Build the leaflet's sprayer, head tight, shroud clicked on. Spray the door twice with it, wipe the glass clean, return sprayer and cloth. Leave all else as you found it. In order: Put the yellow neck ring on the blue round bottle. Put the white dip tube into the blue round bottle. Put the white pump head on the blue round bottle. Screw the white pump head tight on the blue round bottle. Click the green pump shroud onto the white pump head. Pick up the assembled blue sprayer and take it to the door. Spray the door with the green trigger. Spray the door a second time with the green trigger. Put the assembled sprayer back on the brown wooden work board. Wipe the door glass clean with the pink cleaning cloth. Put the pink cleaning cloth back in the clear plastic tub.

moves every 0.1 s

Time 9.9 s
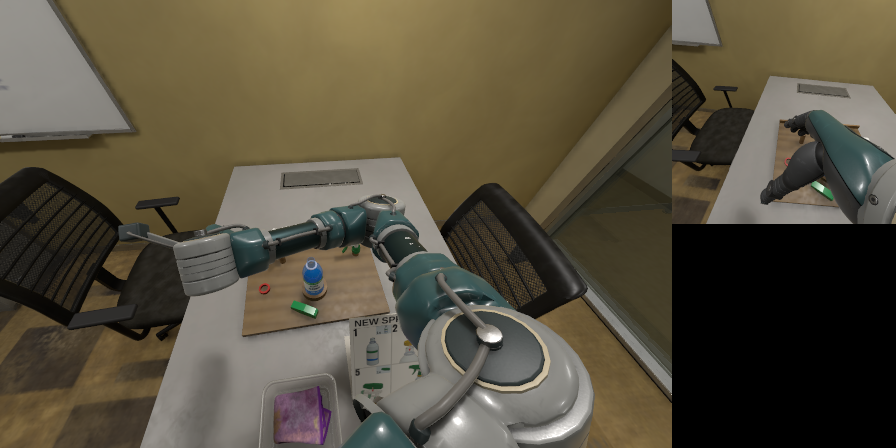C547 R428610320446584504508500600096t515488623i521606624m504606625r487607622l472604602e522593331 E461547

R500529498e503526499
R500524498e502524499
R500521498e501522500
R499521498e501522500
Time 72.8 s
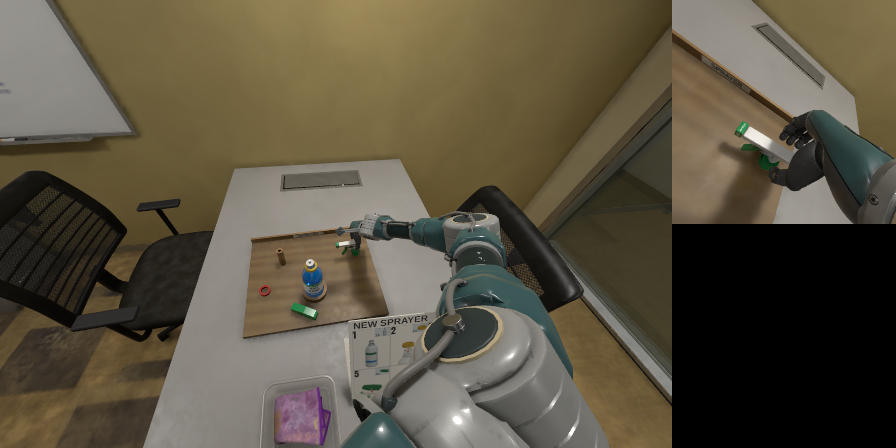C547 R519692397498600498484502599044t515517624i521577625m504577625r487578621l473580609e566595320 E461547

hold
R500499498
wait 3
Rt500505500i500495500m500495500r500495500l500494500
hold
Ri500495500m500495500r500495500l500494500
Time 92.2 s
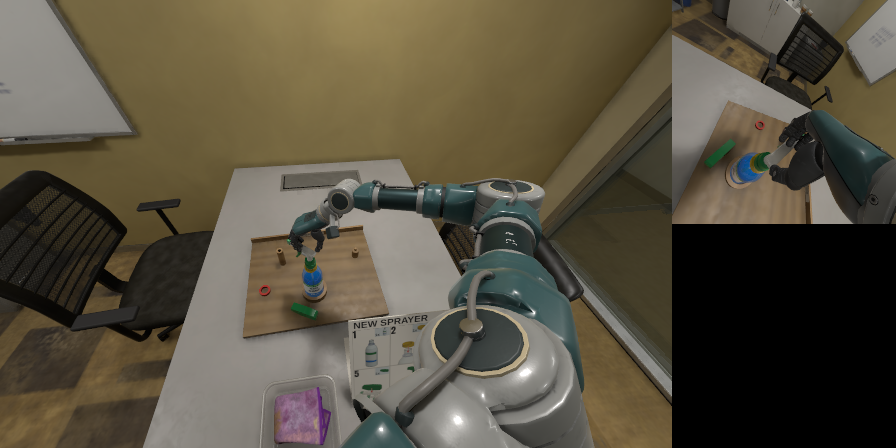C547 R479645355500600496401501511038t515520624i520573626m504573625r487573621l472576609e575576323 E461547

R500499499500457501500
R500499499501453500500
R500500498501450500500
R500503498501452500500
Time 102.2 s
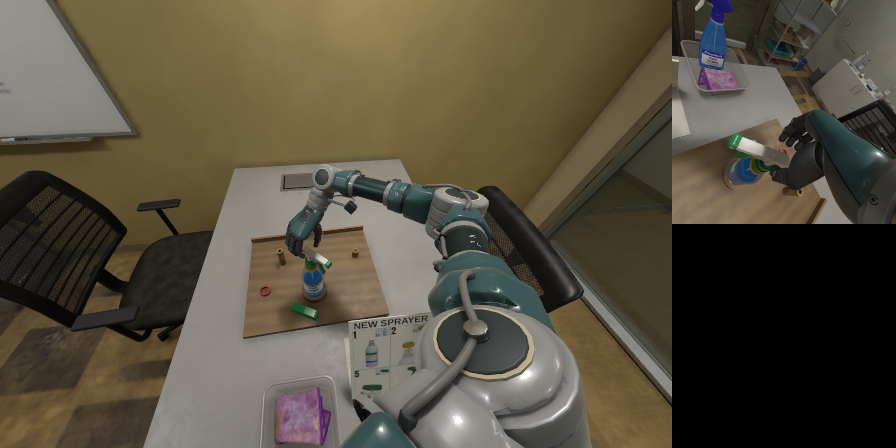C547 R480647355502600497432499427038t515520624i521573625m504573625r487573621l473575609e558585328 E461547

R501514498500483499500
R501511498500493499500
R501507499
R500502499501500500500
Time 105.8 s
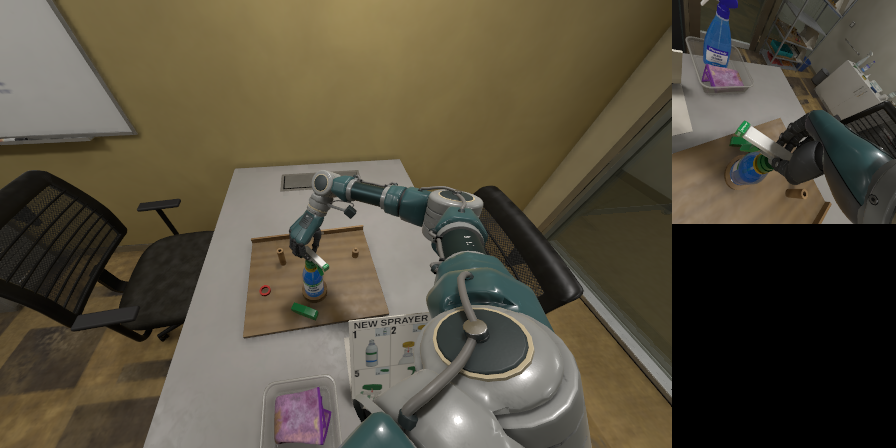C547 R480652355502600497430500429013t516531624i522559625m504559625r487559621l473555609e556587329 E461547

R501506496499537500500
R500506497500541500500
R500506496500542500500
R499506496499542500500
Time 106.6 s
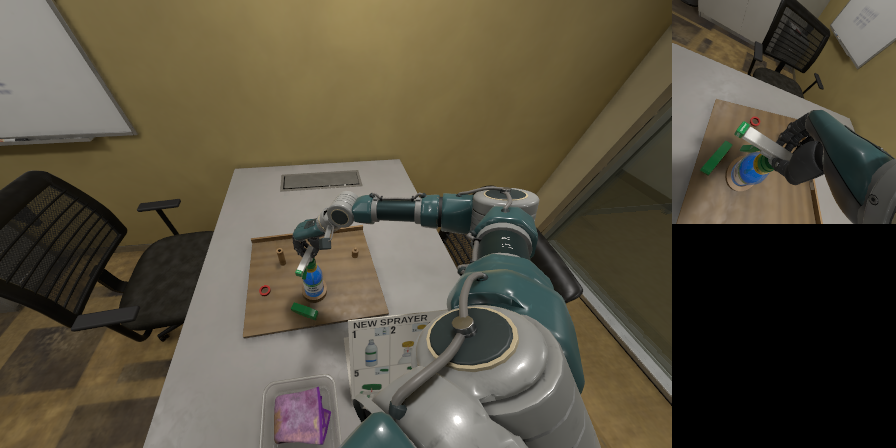C547 R478652355498600497405500533013t516531624i524558625m504559625r487559621l473555609e574580322 E461547

R499507496499534499500
R499507496499535500500
R499507497499538500500
R499507498499540500500
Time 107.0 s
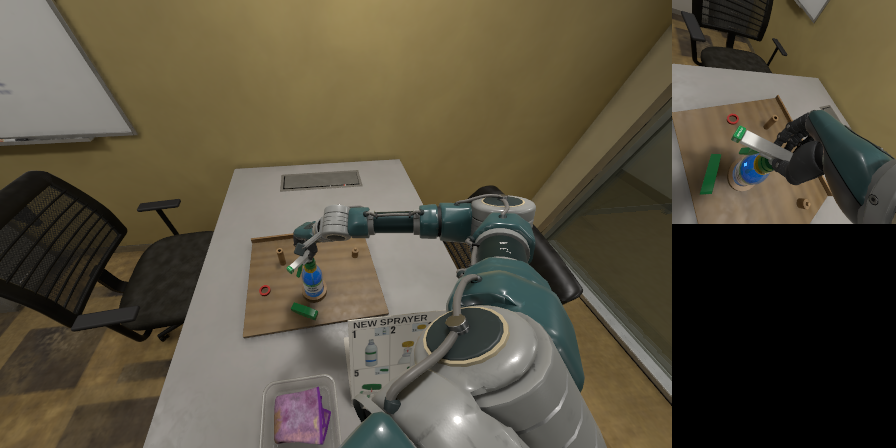C547 R477652355497600498432499574013t515530624i526557625m504559625r487559621l473555609e574583321 E461547

R499507499499542499500
R499507498499542499500
R499507498500542499500t503535485
R500507499500542499500e470527502
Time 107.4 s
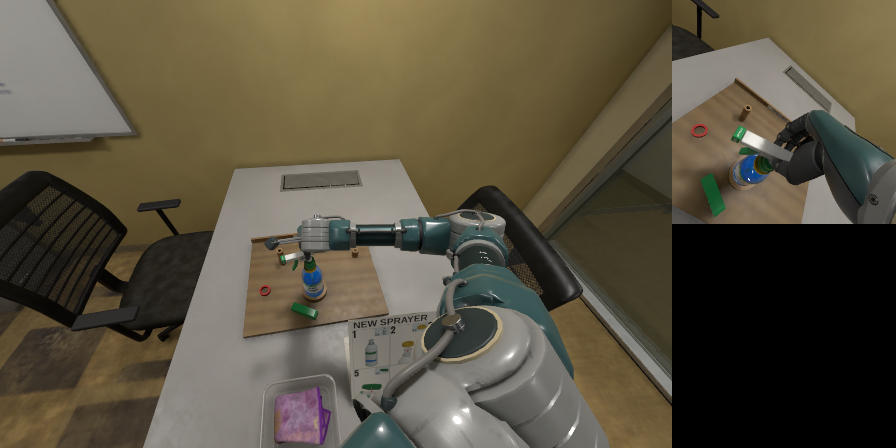C547 R477652356496600500483499599013t515530624i526557625m504559625r487559621l473555609e567593321 E461547

R500507499499542500500
R500507499499541500500
R500507498499538499500t504535485i494481491m500490496
R500507498499533499500
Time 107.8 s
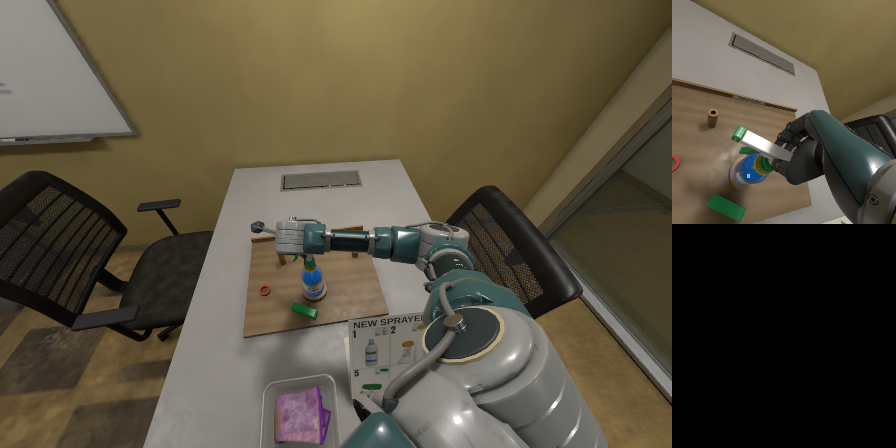C547 R477652357496600502537500593013t515530624i524557625m504559625r487559621l473555609e554603322 E461547

R500507498499523499500
R500506498500513499500
hold
hold
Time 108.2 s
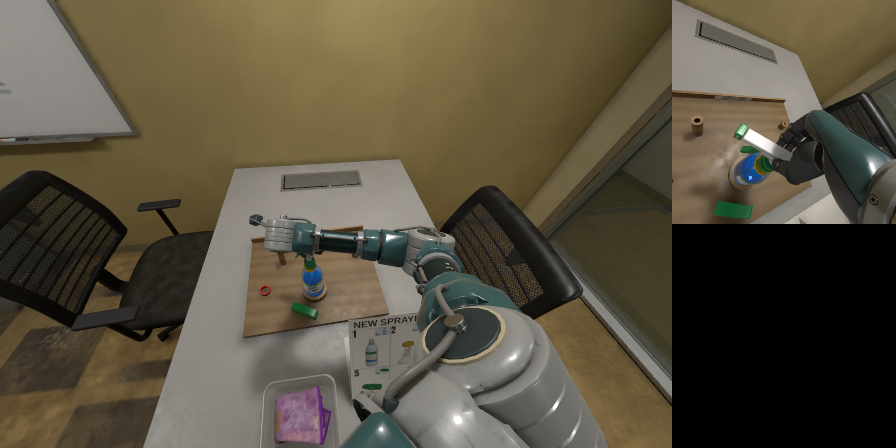C547 R478652357496600503551499586013t515530624i522558625m504559625r487559621l473555609e548606321 E461547

Rt504533486i498482492
Rt502517495i499491497m500495498r501498499
Rt500499500i501500500m500500501r500501500
R500504497i501501500m500501500l500501500
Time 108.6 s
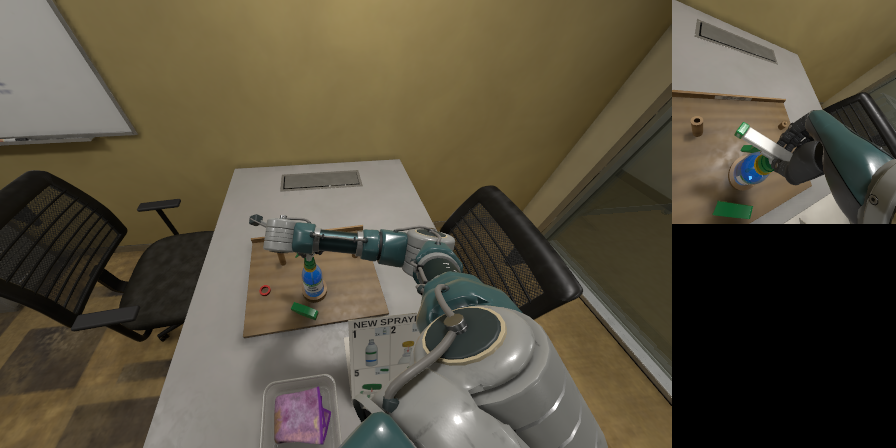C547 R477652357497600503551499586015t516529624i522559625m504559625r487559621l473555609e548606321 E461547

R500503497t500498500i501501500m500502500r500502500l500502500
R500500497t500499500i500502500m500503500r500503500l500503500
R500497497t500497500i500503500m500504500r500504500l500504500
R500491497t500493500i500510500m500509500r500509500l500510500
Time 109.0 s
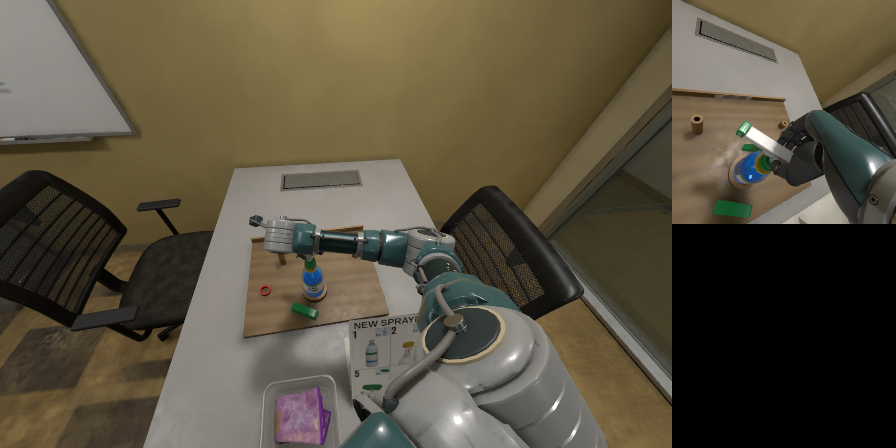C547 R478652356497600503551499586019t516527624i522562625m504562625r487562621l473558609e548606320 E461547

R501487497500498500500t500492500i499515499m500511500r500511500l500513500
R501485497500490500500i499514499e511487505
R501486497500479500500t500498500i499506500l500510500
R501490497500466500500i500499500r500502501l500507500
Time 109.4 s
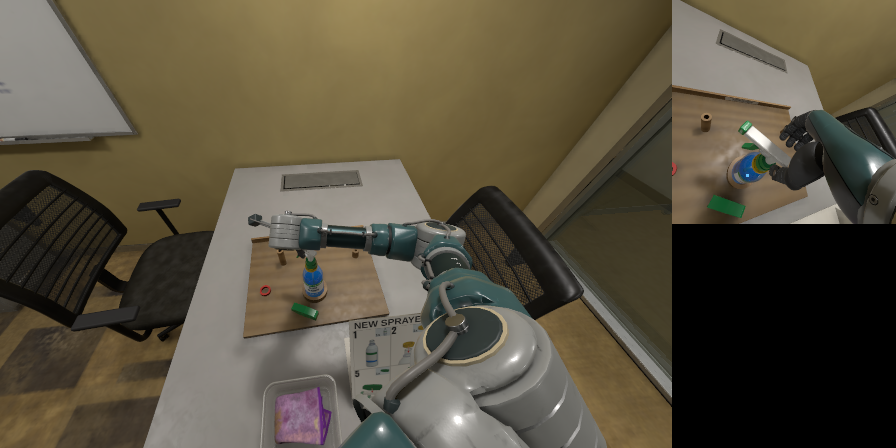C547 R478647356497600502534500594040t515520624i521576625m504573625r487573621l473573609e552602322 E461547

R501495496500455500500i500497501
R501498496500449500500
R500499496500448500500
R500500496500448501500i500499500
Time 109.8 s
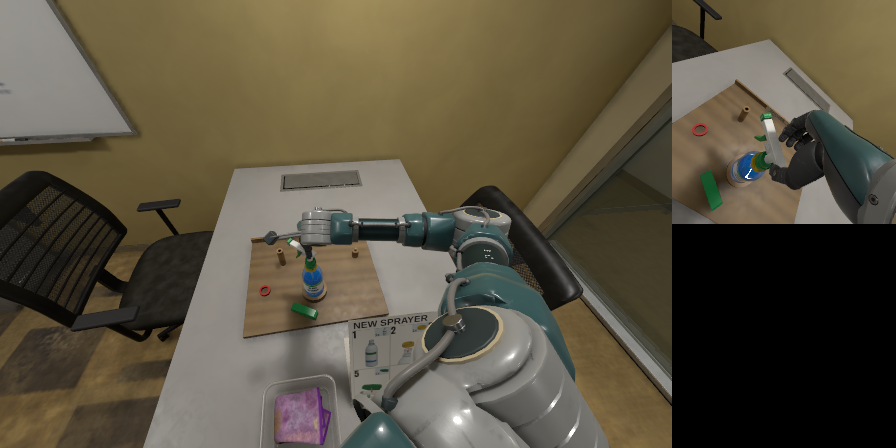C547 R478646355498600499466500594038t515520624i521574626m504573625r487574622l473576609e568592321 E461547

R500500497500449501500
R501499498500453501500e521468499
R500498499500458502500
R501498500500461502500
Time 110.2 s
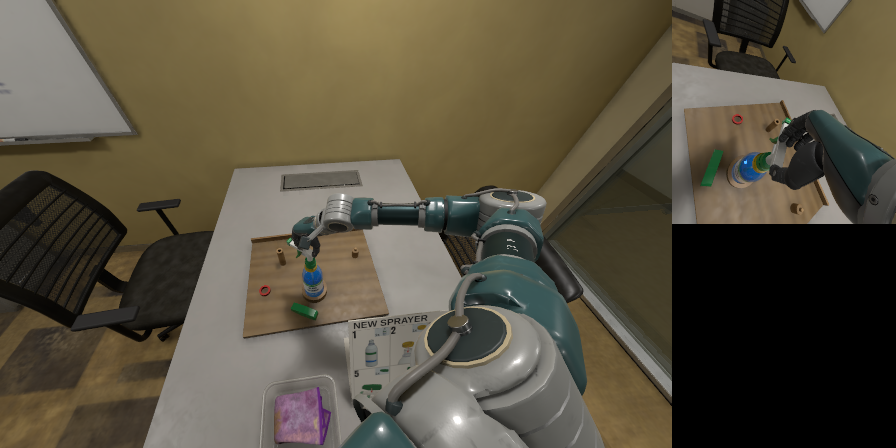C547 R478646354499600496417501555038t515520624i521573626m504573625r487574622l473576609e576580321 E461547

R501499499501463501500
R501499500501463501500
R500499499500462501500
R500499499500460501500
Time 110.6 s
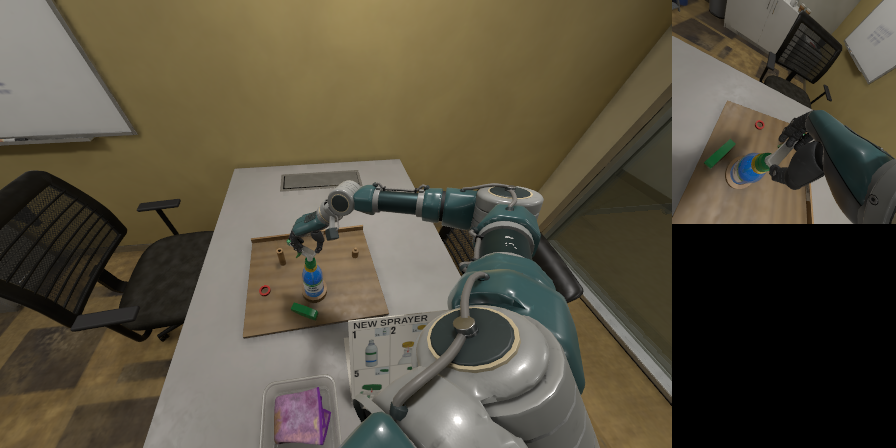C547 R479646354500600496400500506038t515520624i521573626m504573625r487574622l473576609e575579322 E461547

R500499499500457500500
R501500499501453500500
R500500499501450500500
R501503498500451500500e458511515
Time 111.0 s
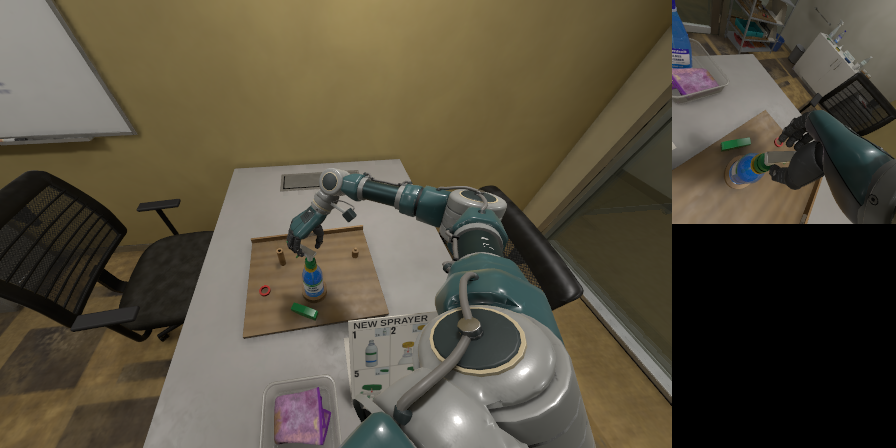C547 R479646355502600497417500444038t515520624i521573626m504573625r487574622l473576609e564585326 E461547

R500505499500456500500
R501510499501469500500
R501514498501482499500
R501511498
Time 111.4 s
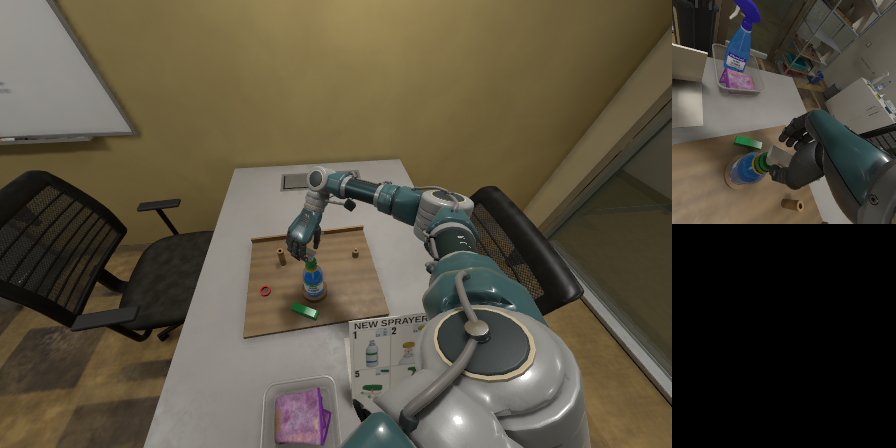C547 R480651354503600498444500417038t515520624i521573626m504573625r487574622l473576609e553588329 E461547

R500506499500498499500
R500502499
hold
hold
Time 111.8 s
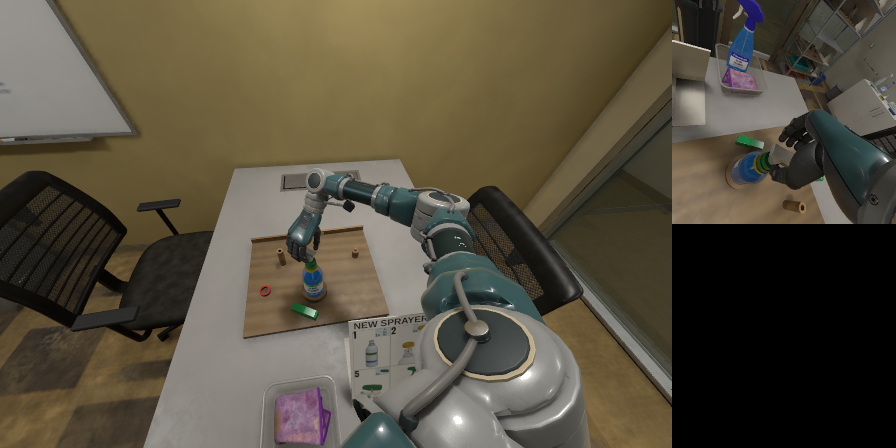C547 R480652355503600497444500417038t515520624i521573626m504573625r487574622l473576609e551589329 E461547

Ri500499500r500498500
Rt500505500i500494500m500495500r500494500l500496500
hold
Ri500494500m500495500r500494500l500496500
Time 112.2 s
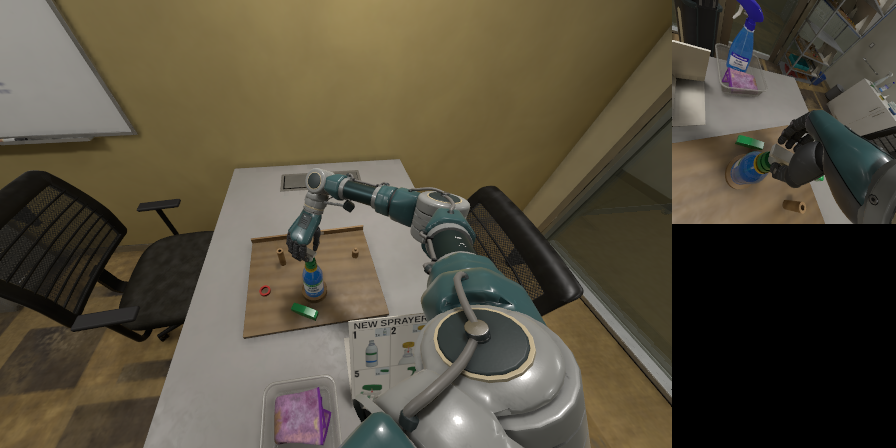C547 R480652355503600498444500417030t516523624i521569626m504570625r487569622l473573609e551589329 E461547

Rt499504500i500494500m500495500r500494500l500495500
Rt499504500i500494500m500495500r500494500l500495500
Rt500504500i500494500m500495500r500494500l500495500
Rt500504500i500494500m500495500r500494499l500495500
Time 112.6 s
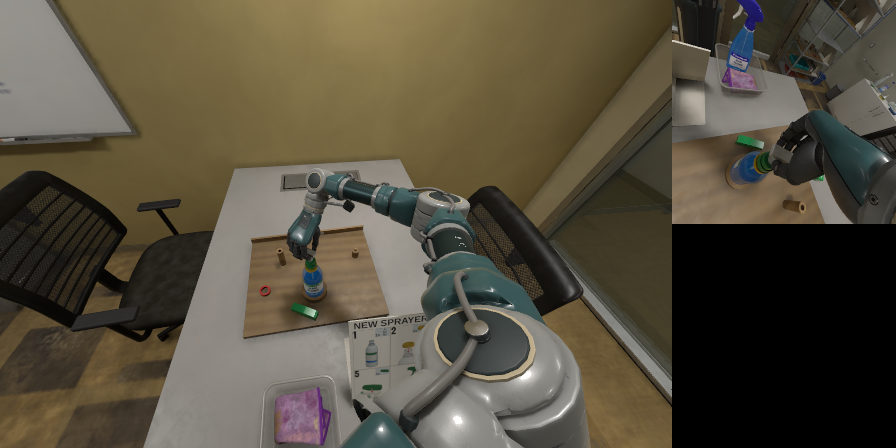C547 R480652355503600498444500417019t515528624i521561626m504563625r487562622l473567609e551589329 E461547

Rt500504500i500494500m500495500r500494499l500495500
Rt500499500m500495500r500499499l500495500
Ri500499499m500495500l500495500
Rt500504499i500497499m500499500r500499500l500493500
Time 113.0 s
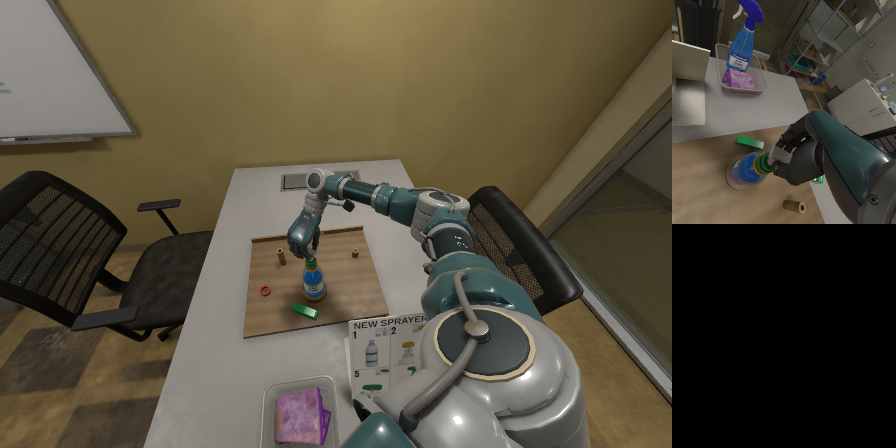C547 R480652355503600498444500417017t515527625i521558626m504559626r487560621l472562609e551589330 E461547

Rt502519495i500491497m500498498r500499500l500493500
Rt503532488i499484494m501495496r501497499
Rt504537484i499479491m501491495r501495498
hold
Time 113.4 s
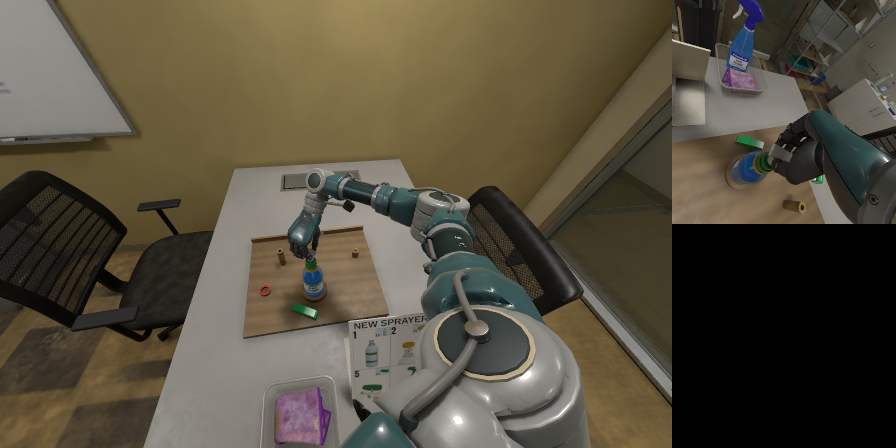C547 R480652355503600498444500417013t516530624i527557626m504559625r488559621l473556610e551589329 E461547

hold
Rm500492497l499497499
Rm500493497
hold
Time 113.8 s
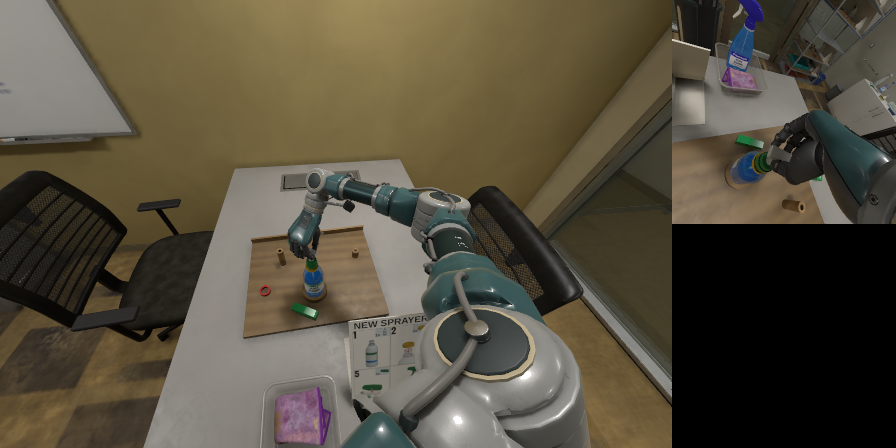C547 R480652355503600498444500417013t517528625i529555625m505557625r488558621l474556609e551589329 E461547

hold
R499502497
R499503496501502499500i491481491m500494497
R499505496501511499500
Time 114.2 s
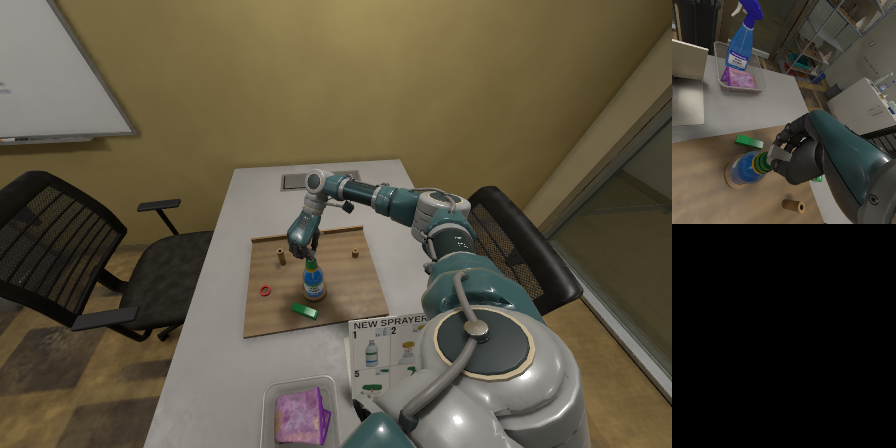C547 R479652354503600499444501417013t517529625i527556625m504558625r488558621l473555609e551589329 E461547

R499506497500521499500
R499506498500531499500i499480491m500492497l502499500
R498506498500538500500
R498506499500542500500e532492490
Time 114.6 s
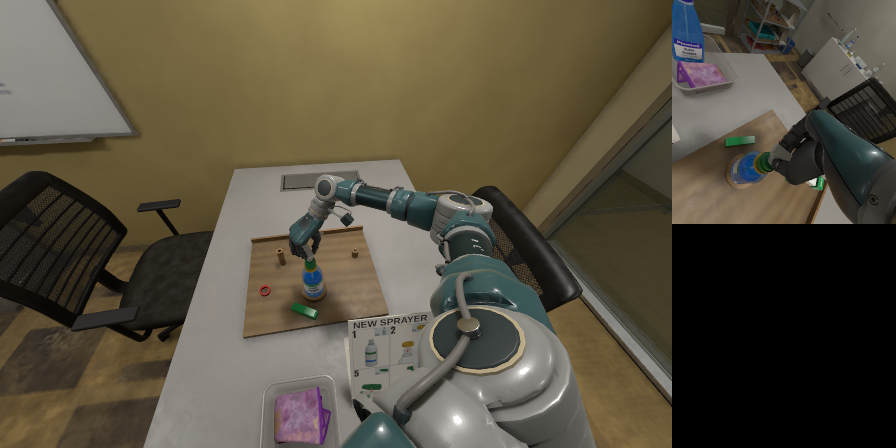C547 R478652355503600498413502450012t516530624i517558626m503557625r488556620l474553609e560588327 E461547

R498505499499543500500m501493497l499500500e530489490
R499505499499543500500e527488491
R499506499499542500500
R499505499500540500500
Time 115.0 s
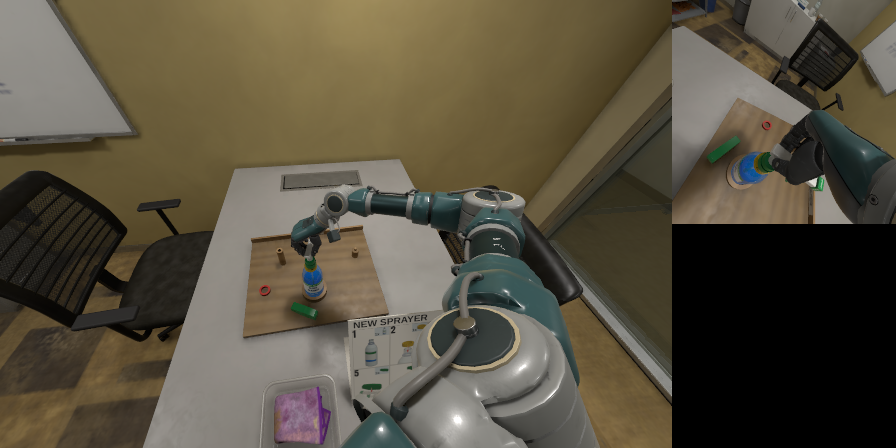C547 R478652355502600496400502500012t516531624i517558626m504557625r488556620l473553609e570583324 E461547

R499505499500538500500
R500505499500537500500
R500506499499537500500
R500506499499538500500
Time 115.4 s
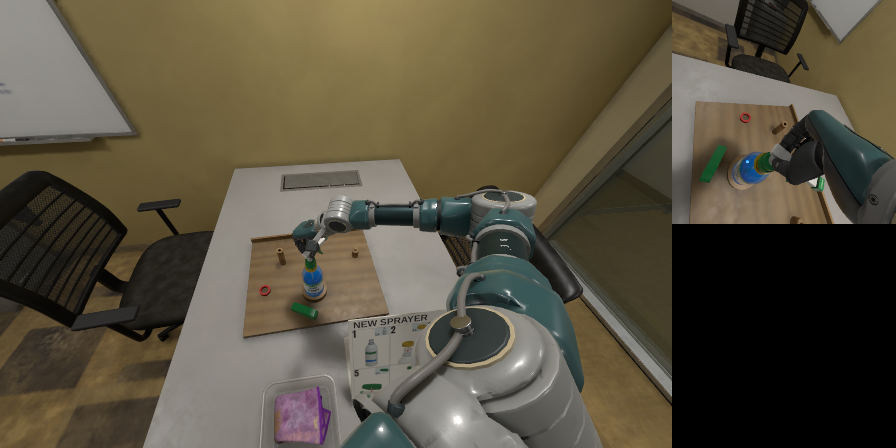C547 R477652356499600496416502555012t516530624i517558626m504557625r488556620l473553609e574581322 E461547

R500505499500540500500t502535485i503478491r500499500
R500505500500542499500
R500506500500542499500
R500506499499543499500
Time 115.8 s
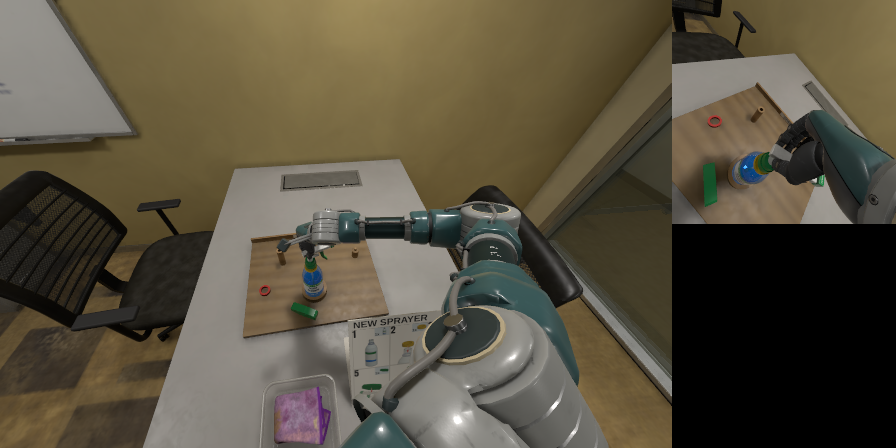C547 R477652357497600497452501588013t515530624i522558626m504558625r488557621l473554609e571588322 E461547

R500506499499543499500
R500506499499543499500
R501506499500542499500
R501506498500541499500
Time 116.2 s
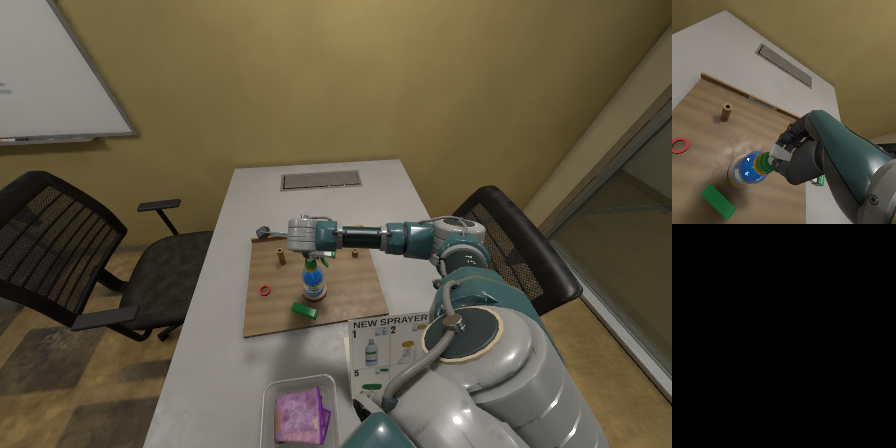C547 R478652357496600499516501599013t515530624i522557626m504558625r488557621l473554609e560599322 E461547

R501506498499538500500
R500505498499531500500
R501505498500520499500
R501505498500510499500t503536484i497481491m500494497l500497499
